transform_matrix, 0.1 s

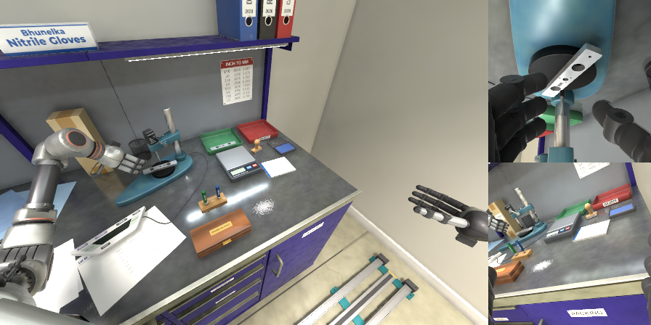R 544 -421 196, 54 84 -7, 77 -52 -37, 126, tips 0 -75 145, 23 74 147, 0 74 147, -23 74 147. L 602 565 131, 57 -22 -79, 42 91 5, 39, tips 0 29 145, 23 -27 147, 0 -27 147, -23 -28 147. Base. Camera 133 16 623, 74 15 -65, 19 -98 0
right matrix: 0.344 0.771 0.536 0.544 -0.142 -0.521 0.842 -0.421 0.928 -0.365 -0.070 0.196; gripper: 0.126; thumb: 0.000 -0.075 0.145; index: 0.023 0.074 0.147; middle: 0.000 0.074 0.147; ring: -0.023 0.074 0.147
left matrix: -0.709 0.416 0.569 0.602 0.358 0.908 -0.218 0.565 -0.608 0.049 -0.793 0.131; gripper: 0.039; thumb: 0.000 0.029 0.145; index: 0.023 -0.027 0.147; middle: 0.000 -0.027 0.147; ring: -0.023 -0.028 0.147
base: 0.000 0.000 0.000

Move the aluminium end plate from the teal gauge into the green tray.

left matrix: -0.695 0.535 0.481 0.609 0.473 0.844 -0.255 0.575 -0.542 0.050 -0.839 0.114; index: 0.023 -0.028 0.147; middle: 0.000 -0.028 0.147
